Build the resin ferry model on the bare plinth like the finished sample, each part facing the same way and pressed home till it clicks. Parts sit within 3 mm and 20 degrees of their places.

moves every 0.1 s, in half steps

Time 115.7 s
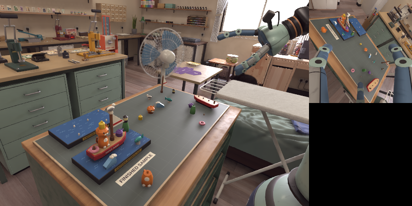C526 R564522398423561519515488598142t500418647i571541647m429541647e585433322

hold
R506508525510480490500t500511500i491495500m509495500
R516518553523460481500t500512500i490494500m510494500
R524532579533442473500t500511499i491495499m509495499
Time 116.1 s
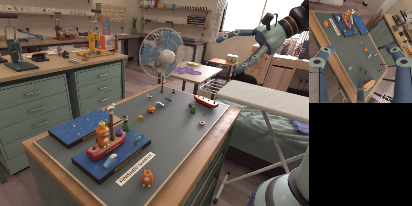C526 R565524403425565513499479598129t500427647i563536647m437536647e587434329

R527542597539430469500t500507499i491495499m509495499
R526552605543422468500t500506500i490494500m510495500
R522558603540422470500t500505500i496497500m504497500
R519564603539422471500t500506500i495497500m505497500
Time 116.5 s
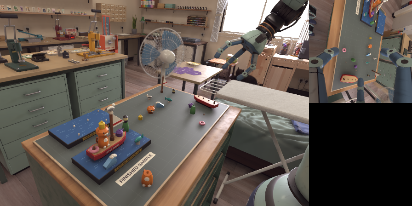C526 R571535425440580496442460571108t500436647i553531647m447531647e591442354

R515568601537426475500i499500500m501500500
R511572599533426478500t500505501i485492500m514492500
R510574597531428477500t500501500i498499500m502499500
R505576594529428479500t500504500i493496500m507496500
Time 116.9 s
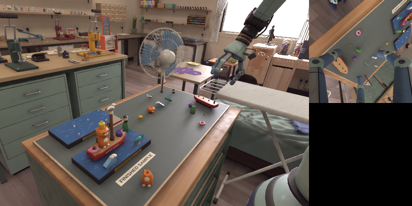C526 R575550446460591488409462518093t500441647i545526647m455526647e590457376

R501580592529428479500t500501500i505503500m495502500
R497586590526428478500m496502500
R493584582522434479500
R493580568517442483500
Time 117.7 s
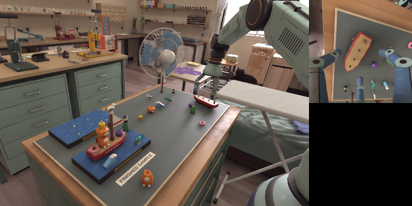C526 R573581474492599492422489439099t500442647i550529647m450529647e582489398

hold
hold
hold
R499512496501500502500t500513500i490494500m510494500
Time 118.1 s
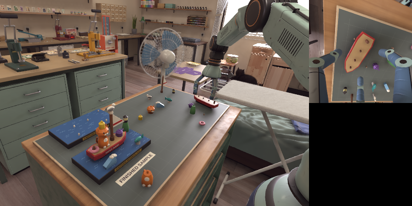C526 R573582474492599493422490438099t500442647i550529647m450529647e582489398

R498526494
R498532494i490494500m510494500
R496534495500498500500t500506500i494497500m506497500
R498530497t500505499i493496499m507496499
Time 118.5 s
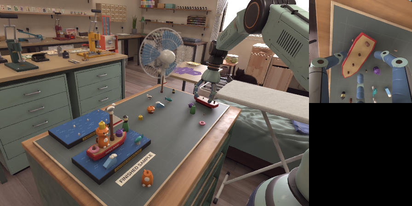C526 R573589473492599493423490438074t500455647i539523647m461522647e581491398

R498524497t500504500i496498500m504498500
R499518498t500502500i498499500m502499500
R499516498t500509498i490494498m510494498
Rt500517496i482488495m518488495
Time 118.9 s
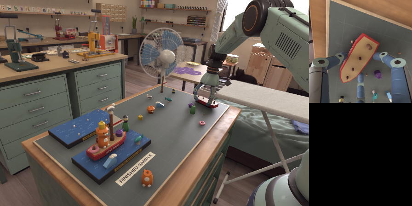C526 R572592473492599494423490437067t500457647i535522646m465522646e581493399

Rt500520495i479485493m521486493
Ri482485493m518486493
Ri486485495m513486495
Rt500516497i492487497m507488497
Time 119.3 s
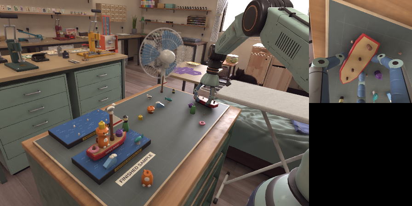C526 R572593473492600494423490437058t500458646i528521645m472520645e581493399

Rt500514497i496489498m503489498
Rt500512498i498490499m501490499
Rt500511498i500491499m499491499
Rt500510498i500491499
Ri500490499m499491499
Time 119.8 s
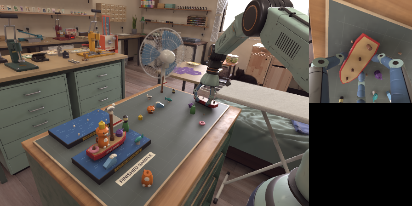C526 R572593473492600494423490437060t500457646i529521646m471520646e581493399

R500500500t500513498i498489498m502489499
R497474500t500516497i496487497m503488498
R489444496i495487497m504488498
R460426483i496488498m503489498
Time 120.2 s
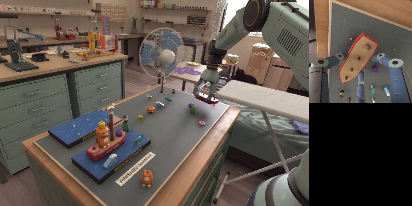C526 R571585472492599494423490438059t500456647i529519645m471519646e580489397

R428424466500502500500t500516497i497488498m502489498
R405440456500506500500i499489498
R397458452500512500500t500516497m501490498
R393472450499522498500
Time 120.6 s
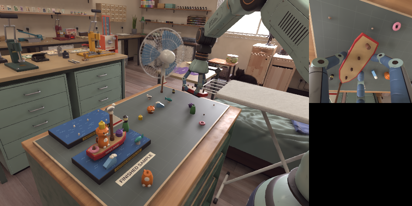C526 R550573462492599495418490443059t500456647i529518645m471518646e571476389

R390480449499528498500
R386486447500532500500
R388490449502532499500
R388494446500534497500t500518496i498488498m502489498
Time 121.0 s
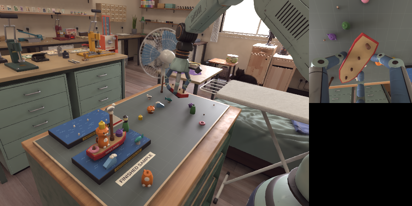C526 R525571451492600497407491464059t500455647i529518645m471518645e560470381

R389500448500536500500
R389502448500536500500
R390502449500536500500
R389504448500538500500
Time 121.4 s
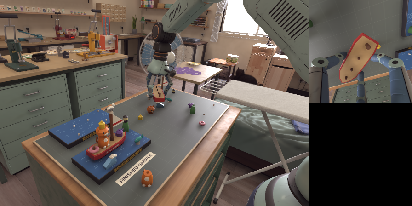C526 R501571439491600499401491491059t500455647i529518645m471518645e548470375

R388506449501538502500
R388508449501538502500
R389510448501538502500
R388512446500538503500
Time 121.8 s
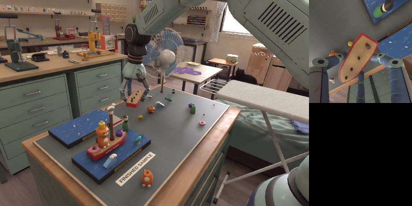C526 R476573427491600502402490520059t500456647i529518645m471518645e537474369

R388514449500538503500
R390516449501538502500
R389516448501536502500
R390518449500534503500
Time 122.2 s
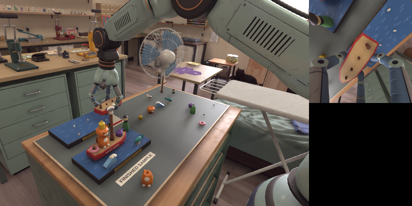C526 R451577416491599505412490546059t500455647i529518645m471518645e524484364

R394520451500532503500
R406520457501524502500
R421518464501514502500
R440518472
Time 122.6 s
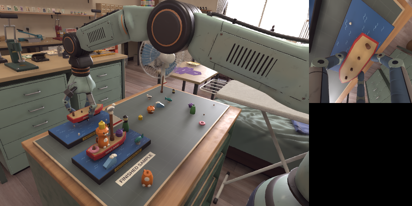C526 R432581407491599506420489559059t500456647i529518645m471518645e512501360

R457516482
R478510494
R494502499
hold
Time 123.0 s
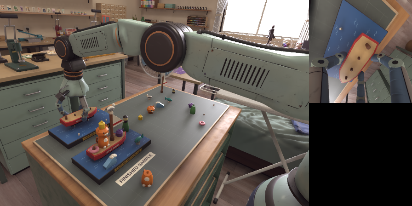C526 R428583405490599506420489559059t500455647i529518645m471518645e509511358

hold
R502500493496498498500
R503502488495498496500
hold
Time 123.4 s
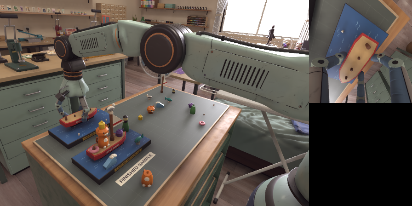C526 R429583403492600504419491558059t500455647i529518645m471518645e509512358

R500500497499500498500
hold
hold
hold
R502504499i498489498m501489498
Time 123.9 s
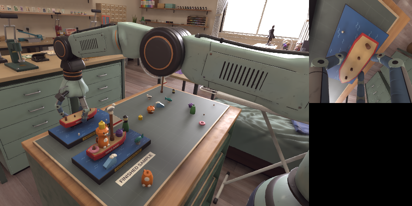C526 R429583403492600503419492558059t500455647i529518645m471518645e509513358

R500508497
R499508498500502500500
R500508500
R500508500
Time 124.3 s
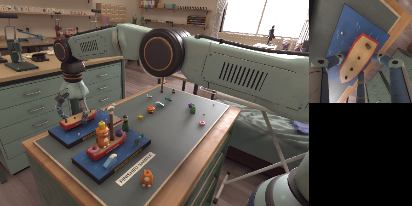C526 R429585403492600504420492559059t500455647i529518645m471518645e508514358

R500506500
R500506500
R500508500
R500508500t500519496i497488498
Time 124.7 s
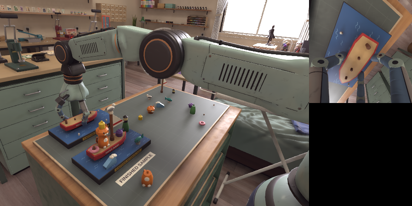C526 R428587403492600504420492559059t500456647i529518645m471518645e508515358

R500510500
R500498500t500518496
hold
hold
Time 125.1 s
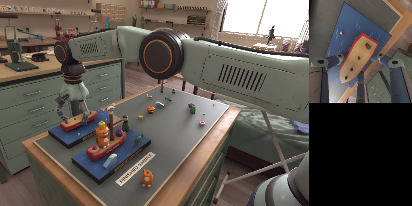C526 R429587403493600503419492559059t500456647i529518646m471518645e508515358

hold
hold
hold
R502500499500500500500
R505500496i498489498m501490499
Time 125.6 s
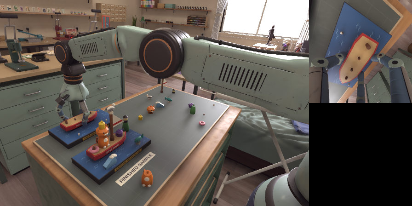C526 R429587403492600503419492559059t500456647i529518646m471518645e508515358

R508500494t500516497i490493497m509493497
R511500492
R513500490t500513497i492492497m507492497
R513500490t500509498i496492498m503492498
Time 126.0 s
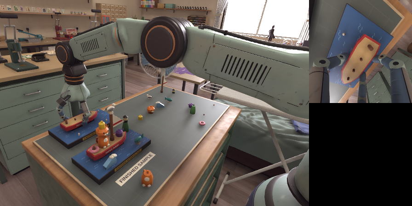C526 R430587402492600504419491559059t500461646i529524646m472524645e509508358

R514500489t500506499i499492499m501492499
R514498489t500503500i500493500m499493500
R514500489t500502500i501493500m498493500
R514500489t500501500i502494500m497493501
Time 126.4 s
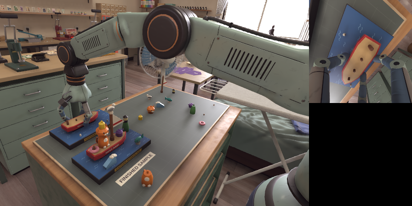C526 R432587401492600504419491559062t500461647i530525646m471526646e510503357

R514500489m496493501
R514500489i503494500
R514500489t500500499m496493500
R514502489
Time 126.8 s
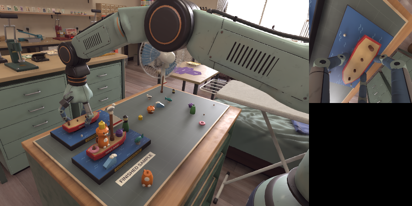C526 R433587400492600504419491559063t500461646i530526646m470527646e511500357

R513502490t500499500
Rt500503500i500491499m500490499
R508500494t500507499i495488498m505488498
Rt500509498i492487497m507486497
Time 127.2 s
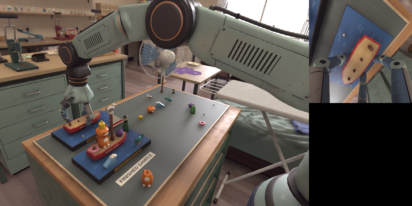C526 R434587399492600504419491559060t500462646i529525646m471526646e511498356

Rt500507498i495489498m505488498
Rt500505499i498492499m502491499
Rt500504500i500493500m499492500
Rt500503500i502495500m498493500
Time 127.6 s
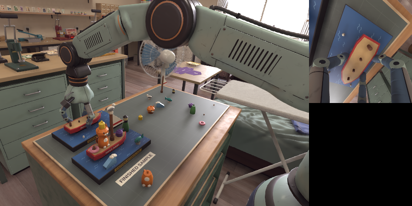C526 R435587399492600504419492559061t500460647i529523646m471524646e511498356

Rm498494500
Rt500503499i502496500m497494500
hold
R502502499t500502499i501497500m499497500
Rt500501500i500499500m500499500
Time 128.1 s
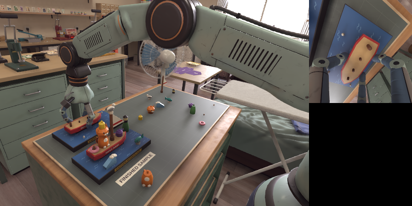C526 R435587399492600503419492559062t500459646i530523646m470524646e511498356

Rt500499500i501501500m499501500
Rt500497500i503502500m497502500
Rt500495500i507503500m494503500
Rt500489500i515505500m485504500
